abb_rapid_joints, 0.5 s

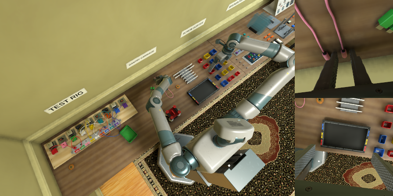R joints -5 124 15 113 125 -85 28, 438 -460 402, 0 0 -100, 0 -100 0, 128. L joints 81 -14 -117 54 51 -55 -91, 793 -172 20, 66 -4 -75, 6 100 0, 27. Torso joints 695. Base. Camera 196 372 1353, 32 -24 -92, -59 -81 0
T_ROB_R: MoveAbsJ [-5.1,124.0,15.5,113.1,124.5,-84.6,27.6], vmax, fine, tool0;
T_ROB_R: g_MoveTo 128.0;
T_ROB_L: MoveAbsJ [81.1,-13.5,-116.9,53.6,51.1,-54.7,-91.3], vmax, fine, tool0;
T_ROB_L: g_MoveTo 26.9;
Set_torso [695.0];
Set_base [0.0,0.0,0.0];

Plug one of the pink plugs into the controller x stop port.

T_ROB_L: MoveAbsJ [82.0,-13.2,-116.5,54.8,51.6,-55.4,-91.3], vmax, fine, tool0;
T_ROB_L: g_MoveTo 0.0;
